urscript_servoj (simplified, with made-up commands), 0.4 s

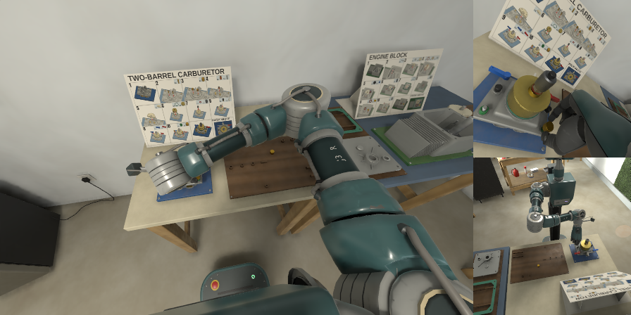R joints 90 12 -101 119 52 -103 121, 432 71 77, 3 -4 -100, 97 -25 4, 11, tips 16 28 125, 15 63 126, 7 45 70, -10 41 63, -22 40 56. Torso joints 676. Base. Head -10 52. Camera 128 -14 542, 60 -11 -79, -17 -98 0
servoj([1.5674, 0.2034, -1.7601, 2.0780, 0.9126, -1.8037, 2.1056])
rq_move(226)
set_thumb([0.016, 0.028, 0.125])
set_index([0.015, 0.063, 0.126])
set_middle([0.007, 0.045, 0.070])
set_ring([-0.010, 0.041, 0.063])
set_little([-0.022, 0.040, 0.056])
set_torso([0.676])
set_base([0.000, 0.000, 0.0000])
set_head([-0.1752, 0.9079])

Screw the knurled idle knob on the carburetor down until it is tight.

rq_move(254)
set_thumb([0.002, 0.036, 0.124])
set_index([0.028, 0.056, 0.126])
set_little([-0.021, 0.040, 0.056])
set_base([0.000, 0.000, -0.0002])
